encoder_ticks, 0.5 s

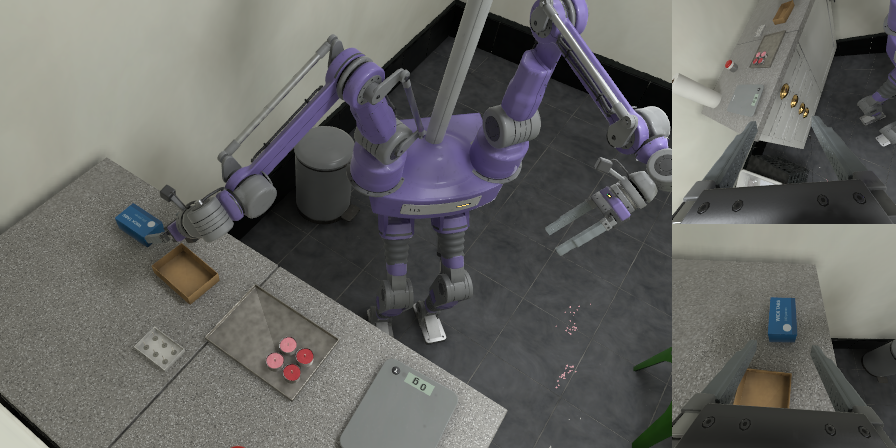R joints 55 25 113 -40 80 -90, 148 -736 93, -53 -50 -69, -66 75 -3, 80. L joints 11 -3 93 51 88 47, 402 72 231, 9 -76 -65, -86 27 -43, 80. Torso joints 276. Camera 1020 -533 1172, -60 14 -79, 17 98 4
2677,2335,3338,1596,2964,1023,80,2172,2018,3103,2628,3049,2580,80,276

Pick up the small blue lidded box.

2703,2382,3411,1553,2926,969,80,2172,2019,3103,2628,3049,2580,80,276
